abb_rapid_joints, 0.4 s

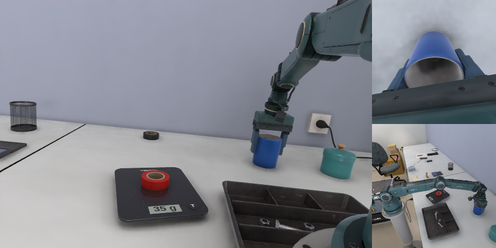R joints 58 79 32 -3 65 -13, 372 -577 52, 6 -5 -100, 67 74 0, 78. Camera 48 166 273, 67 -72 -21, -71 -69 11
MoveAbsJ [57.9,78.7,32.0,-3.1,64.8,-12.7], vmax, fine, tool0;
g_MoveTo 78.3;

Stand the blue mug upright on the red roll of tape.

MoveAbsJ [56.6,67.8,44.1,-2.8,63.4,-11.8], vmax, fine, tool0;
g_MoveTo 66.4;
